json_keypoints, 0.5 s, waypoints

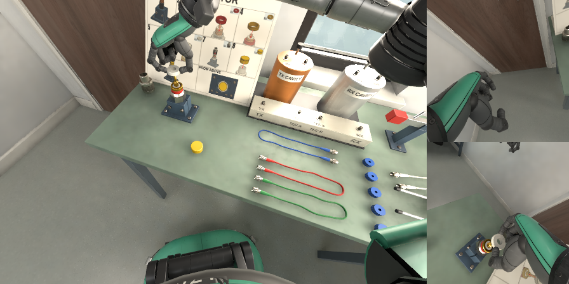R 583 11 147, 0 0 -100, 18 98 0, 18, tips 16 24 107, 17 68 108, 6 45 63, -10 42 56, -22 41 51. L 499 460 213, 0 0 -100, -100 -8 0, 29, tips 16 -16 107, 16 -77 107, 6 -43 74, -10 -40 66, -22 -39 60. Base. Camera 182 -15 420, 52 -13 -84, -17 -98 4
{"right": {"points": [583.1, 11.3, 267.4, 579.5, -7.3, 147.4, 586.3, 30.0, 147.5], "thumb": [16.4, 23.5, 107.1], "index": [17.1, 67.8, 108.0], "middle": [6.4, 45.2, 62.8], "ring": [-10.0, 41.9, 56.2], "little": [-21.7, 41.5, 51.2]}, "left": {"points": [499.7, 460.5, 333.4, 475.0, 458.1, 213.5, 524.0, 462.2, 213.4], "thumb": [16.0, -16.2, 106.9], "index": [16.0, -77.3, 107.3], "middle": [6.4, -43.5, 74.3], "ring": [-9.6, -40.1, 66.2], "little": [-21.6, -38.6, 59.7]}, "base": [0.0, 0.0, 0.000]}

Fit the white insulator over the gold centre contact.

{"right": {"points": [582.1, 10.8, 245.4, 581.1, -0.5, 125.4, 585.2, 21.6, 125.4], "thumb": [16.5, 28.8, 105.3], "index": [18.2, 60.5, 105.4], "middle": [6.4, 44.4, 62.4], "ring": [-10.5, 41.4, 56.7], "little": [-21.0, 40.6, 51.8]}, "left": {"points": [499.3, 460.4, 333.5, 474.5, 458.0, 213.6, 523.8, 462.1, 213.5], "thumb": [15.9, -15.7, 106.9], "index": [15.9, -77.4, 107.3], "middle": [6.4, -43.5, 74.4], "ring": [-9.6, -40.0, 65.8], "little": [-21.5, -38.6, 59.8]}, "base": [0.0, 0.1, 0.000]}
